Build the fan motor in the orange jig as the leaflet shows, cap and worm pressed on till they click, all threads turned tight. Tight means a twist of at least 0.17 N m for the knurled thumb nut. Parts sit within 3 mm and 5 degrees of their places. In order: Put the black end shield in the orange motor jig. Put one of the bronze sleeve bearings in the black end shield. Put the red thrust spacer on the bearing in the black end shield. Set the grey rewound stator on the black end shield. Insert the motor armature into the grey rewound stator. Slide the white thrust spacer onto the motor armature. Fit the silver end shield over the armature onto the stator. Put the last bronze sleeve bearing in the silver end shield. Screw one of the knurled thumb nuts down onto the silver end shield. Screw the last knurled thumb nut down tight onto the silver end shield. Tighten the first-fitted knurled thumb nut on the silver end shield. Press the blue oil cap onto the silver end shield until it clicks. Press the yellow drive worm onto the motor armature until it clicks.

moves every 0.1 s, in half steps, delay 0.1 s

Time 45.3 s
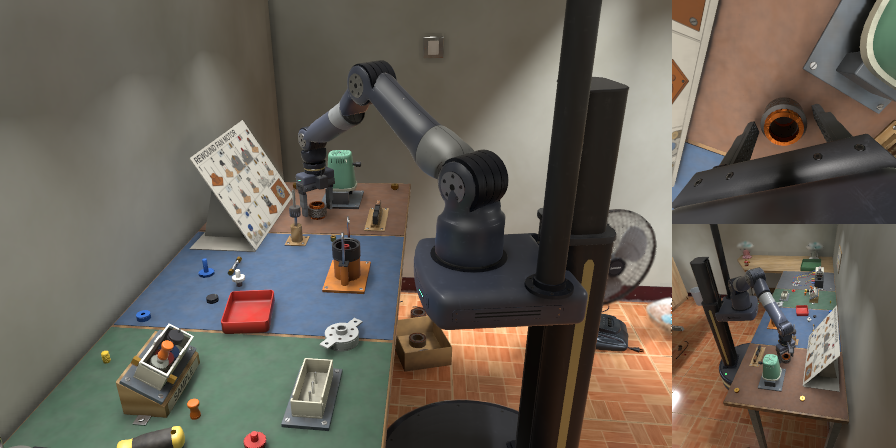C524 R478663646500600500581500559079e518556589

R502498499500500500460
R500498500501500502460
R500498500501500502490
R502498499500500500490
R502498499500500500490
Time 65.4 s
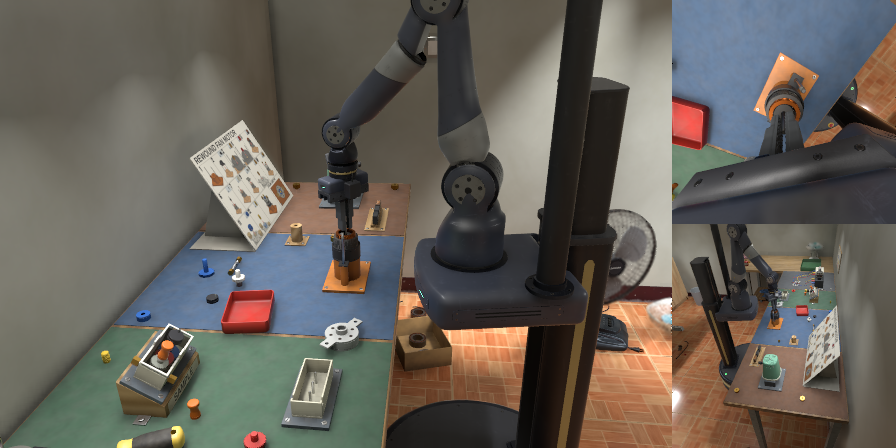C524 R499633549500600500581499559007e547507530

hold
R500498500
hold
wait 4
R500500500500500500513
hold
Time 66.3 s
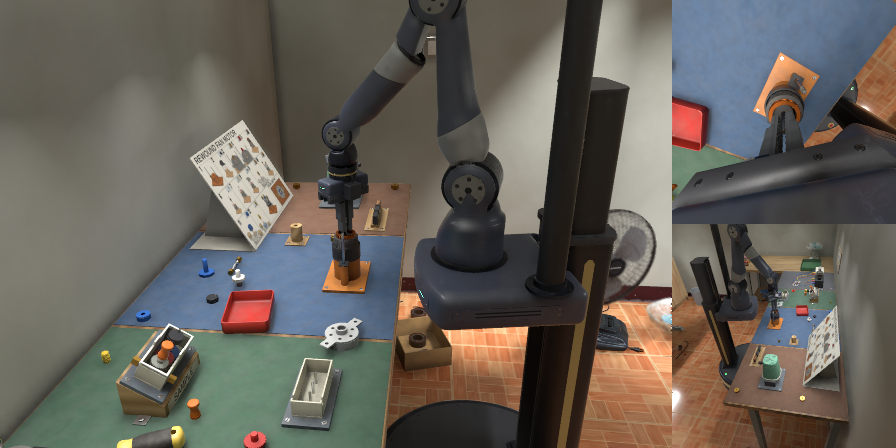C524 R499634549500600500581499559007e547508530

hold
R503500500
hold
hold
hold
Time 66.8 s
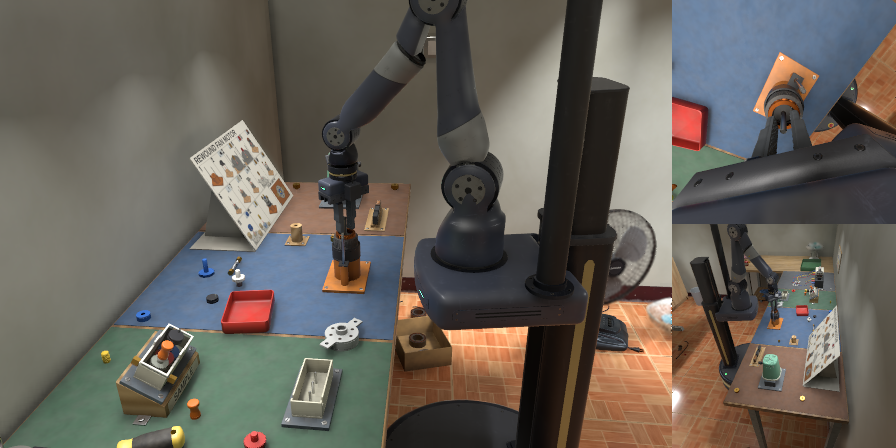C524 R499634549501600500581499559020e547508530

R500482500
R500462500
R500448500
R501446502
R501458502
R502474499
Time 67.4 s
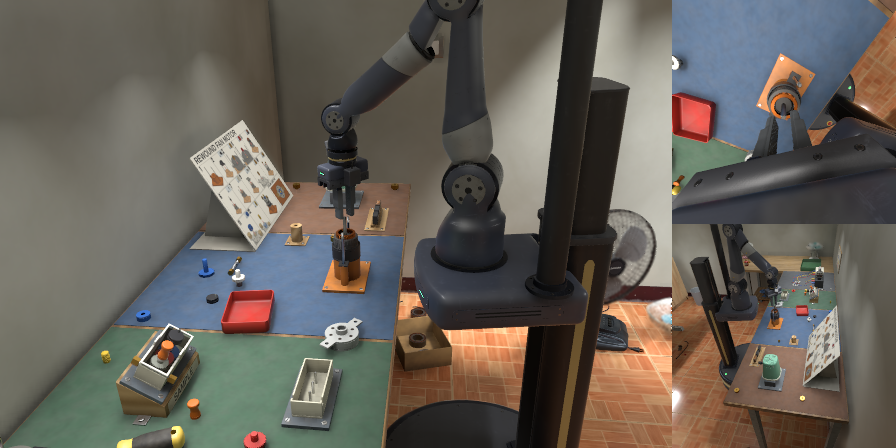C524 R499625549500600501581499559020e555506527

R500488500
hold
hold
R500500500
hold
B501504500
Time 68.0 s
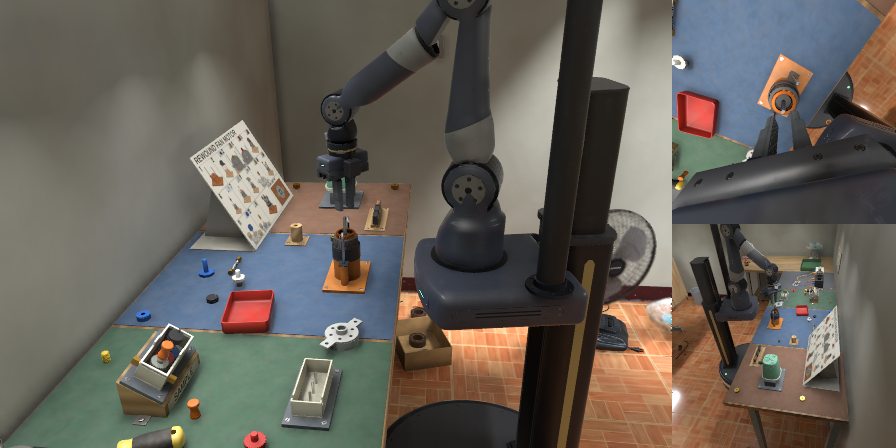C524 R499620549500600500581499559020e558506525

B502512500
B504521500
B505529500
B506536500
B507543501
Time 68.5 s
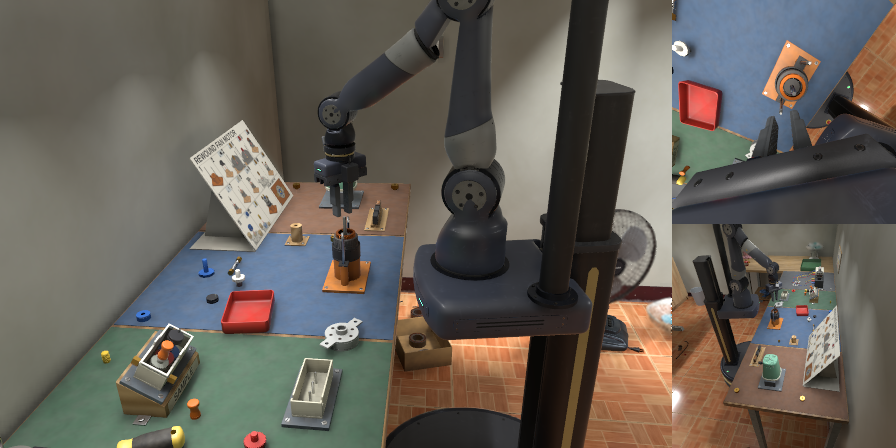C524 R498620541500600500581500559020e557506517

B509549501
B510555500
B511559500
B511563501
B511566501
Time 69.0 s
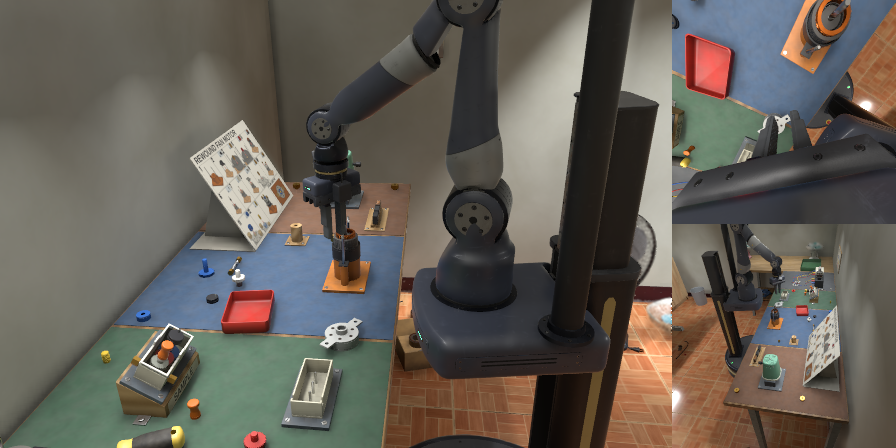C524 R493620509500600500581499559020e552506489

B512568501
B512568501
B512568500
B512567500
B512564501
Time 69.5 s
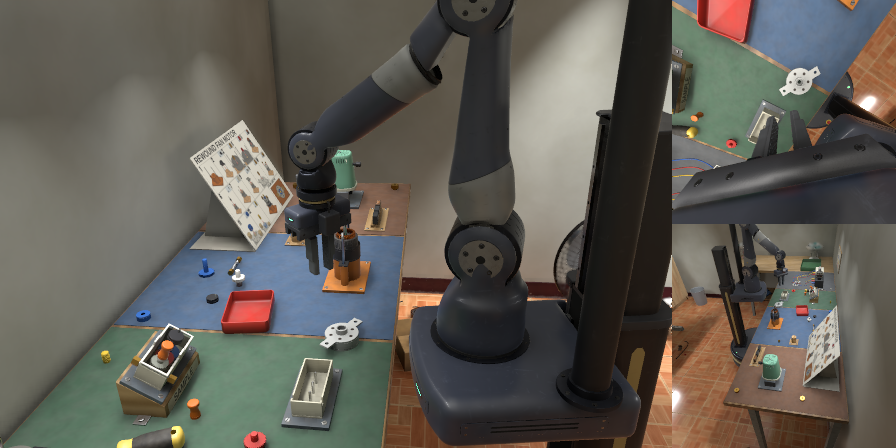C524 R487620475500600500580499559020e547506452

B511561501
B510557500
B509552500
B508545500
B507537501
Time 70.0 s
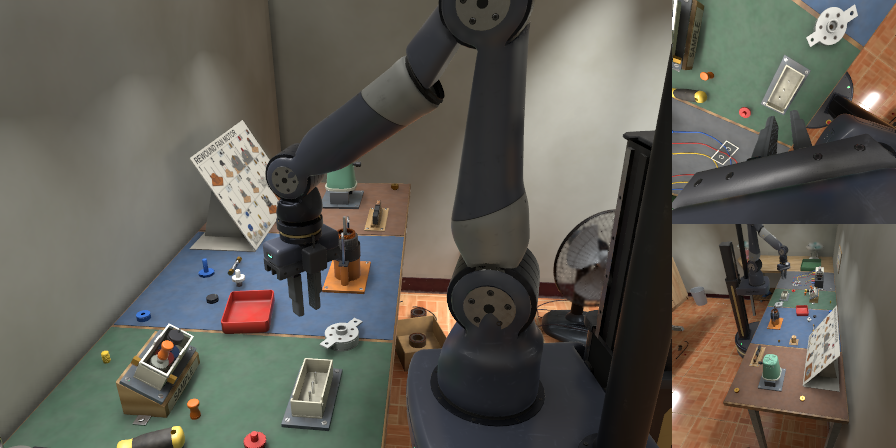C524 R482620439500600501580499560020e541506419

B505530501
B504523500
B503515500
hold
hold
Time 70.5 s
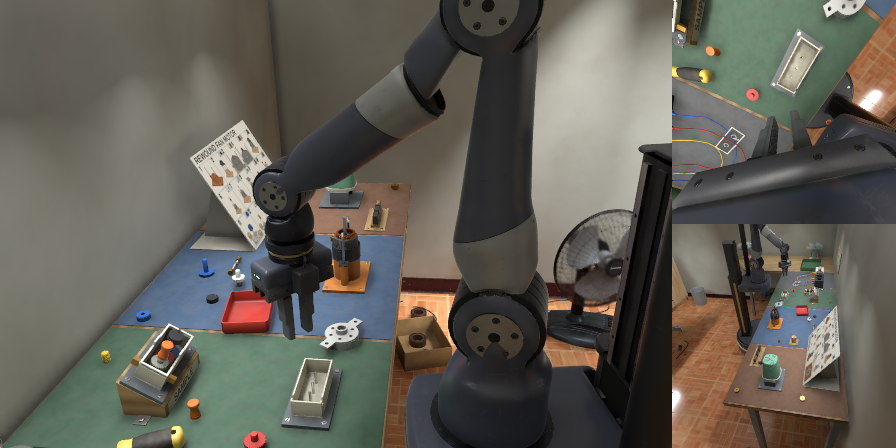C524 R479620426500600501580499560020e539506404

hold
hold
hold
R478504496500498500530
R451510493501494502500
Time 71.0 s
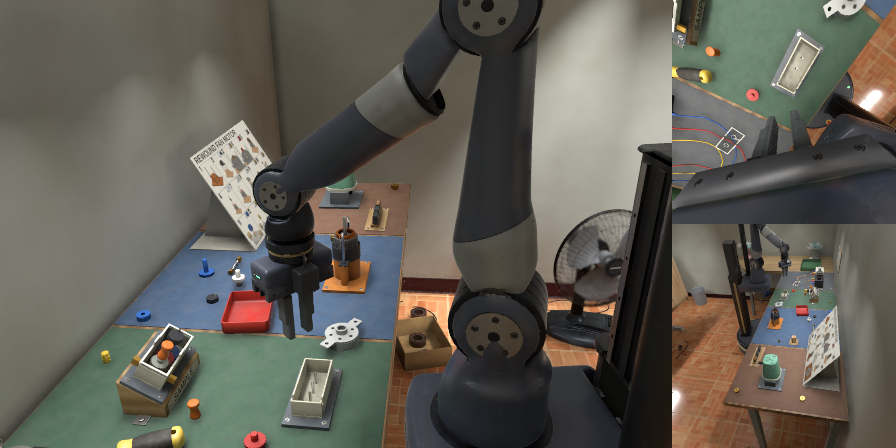C524 R479620426500600500580499560020e539506404

R423516488501484502500
R405518486502474503500
R396520485505468504500
R396520485505466507500
R395520483503466508500
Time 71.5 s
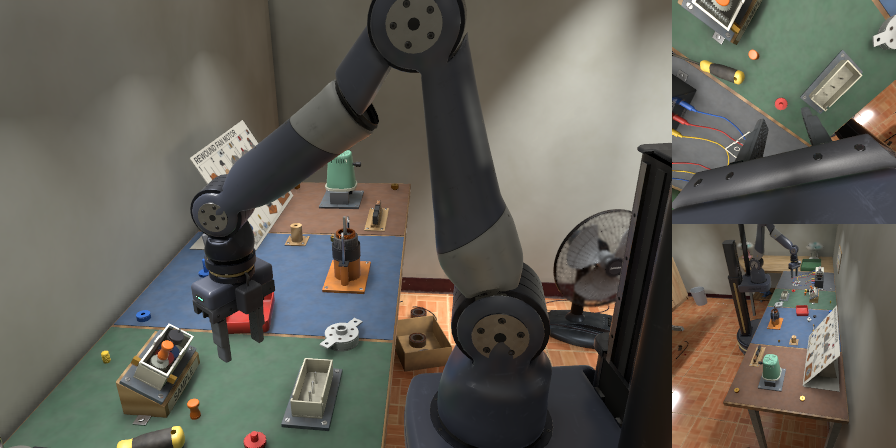C524 R458625423499600503568499573050e520509407

R395520483503464508500
R395520483505464507500
R395520483502466506500
R395520483502466506500
R395520483503466508500
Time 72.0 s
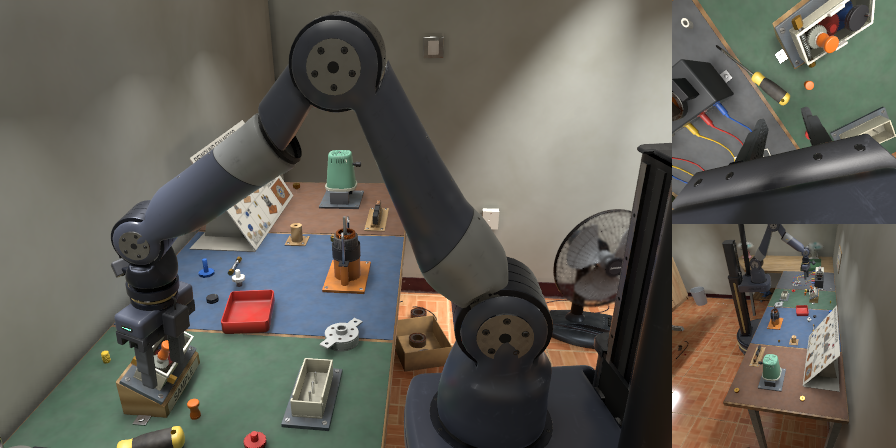C524 R426631418492600504538499593050e499519407

R395520483501466509500
R397518482500466507500
R397518482500466507500
R397518482500466510500
R395520483500466510500
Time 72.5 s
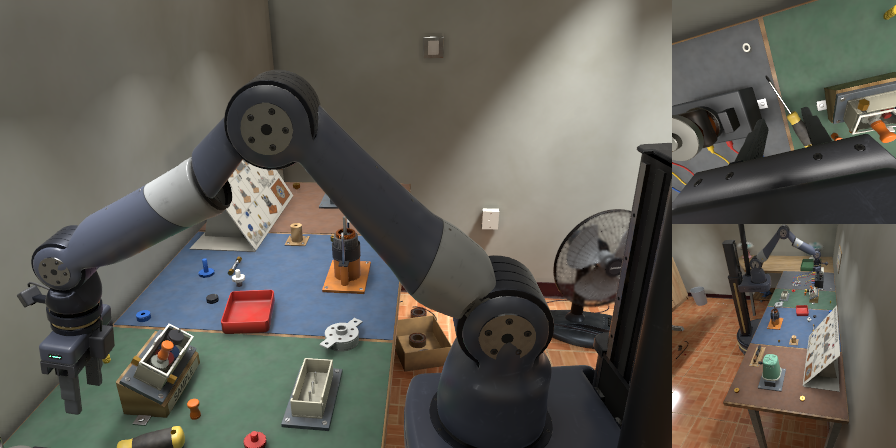C524 R397637413485599501506500600050e480534407

R398524484500466507500
R402534483499464508500
R410544483499466508500
R426558486497470507500
R446566489497474507500
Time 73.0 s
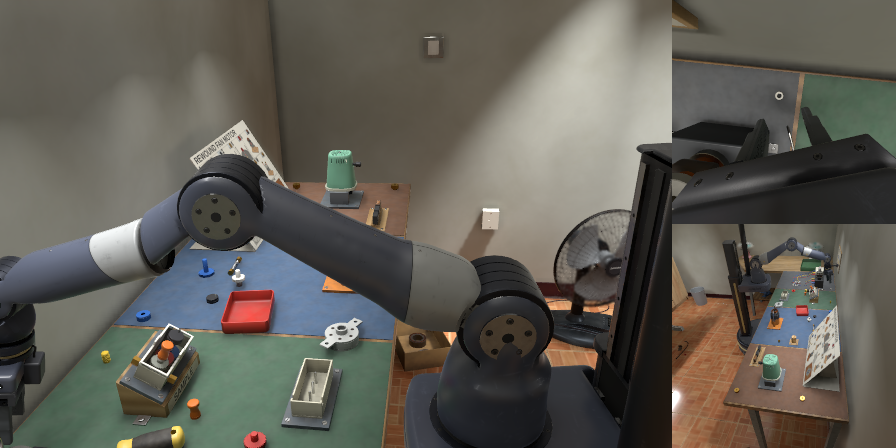C524 R372646409479598495477500597050e464558406

R470554496
R491534501500496503500
R500516503
hold
R501498502500500500500
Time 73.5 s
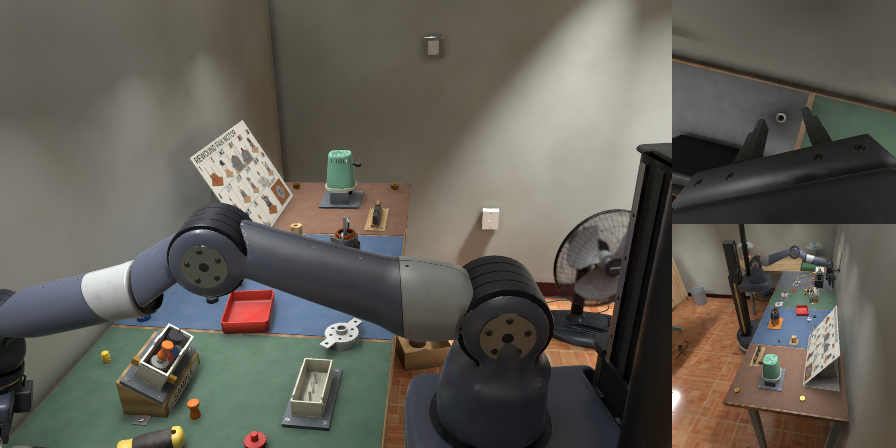C524 R364658408477597492465500594050e458574407

hold
R503498500
hold
hold
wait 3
R507514495500500500486
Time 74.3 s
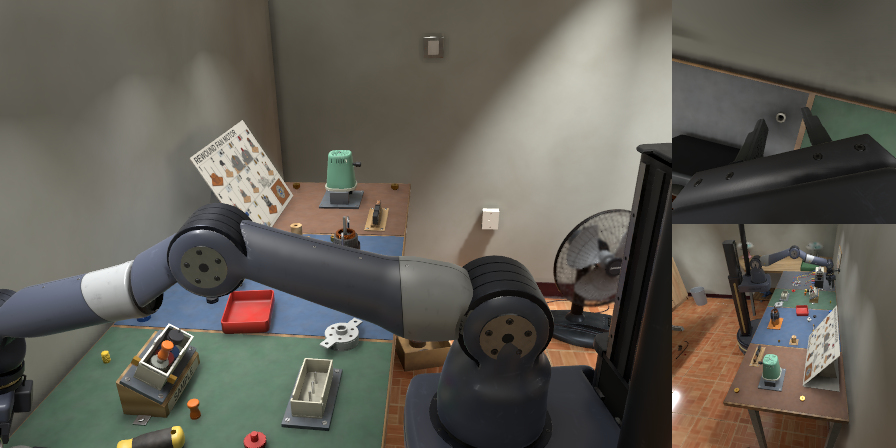C524 R364658408477597492465500594050e458574407

R510528490
R509528491
R505518497
R503510500
hold
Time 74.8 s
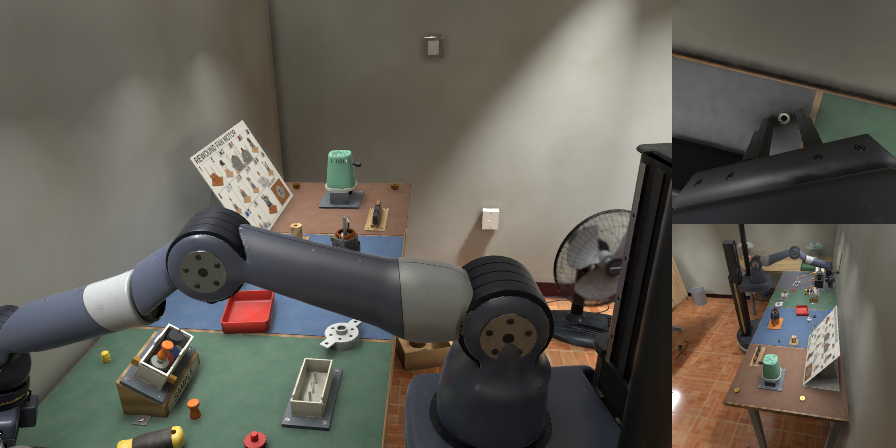C524 R366664406477597492465500594036e458575406

hold
R503496500500500500464
hold
hold
hold
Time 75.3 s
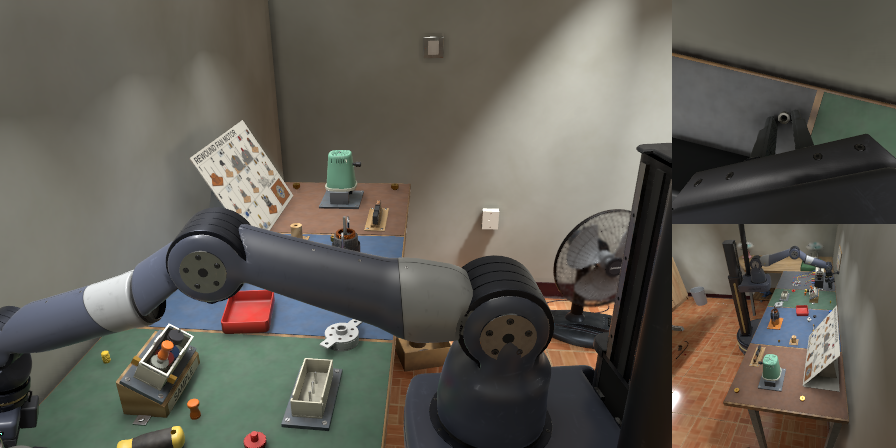C524 R366664406478597492465500594019e458575406

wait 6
R503498500
hold
hold
hold
R504472502
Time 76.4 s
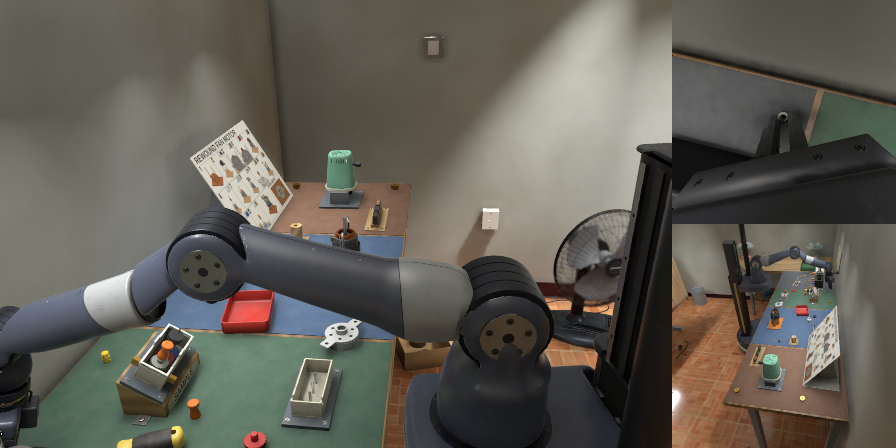C524 R366664406478597492465500594015e458575406

R506446505
R521426522500498500500
R538422540
R555430557500496500500
R566450569500496500500
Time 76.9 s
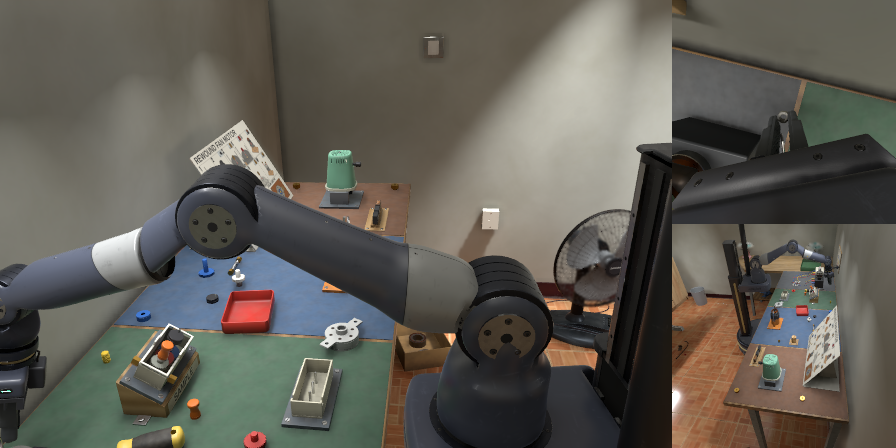C524 R372648412477597491464500593015e462562409

R570464575500496500500
R574472580500496500500
R575480582500496500500
R574482580499496498500
R574482580500494497500
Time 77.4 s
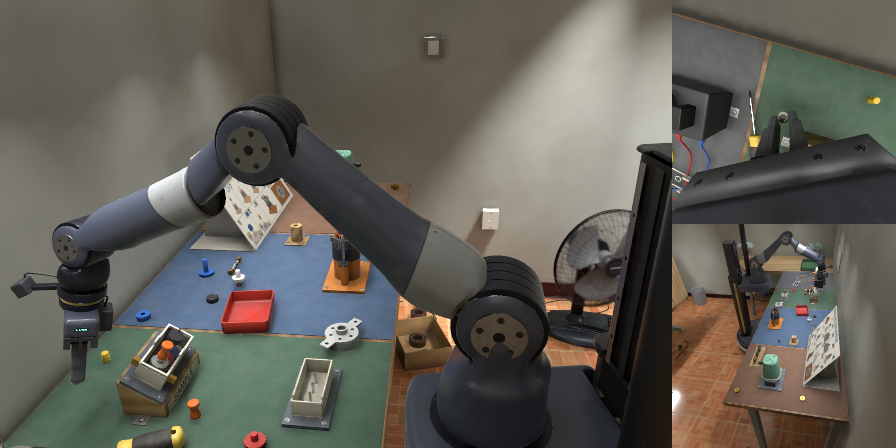C524 R391640433477597490460500592015e475542419

R574482580
R575484582500496500500
R574484580500496500500
R575482582502496499500
R575482579502496499500
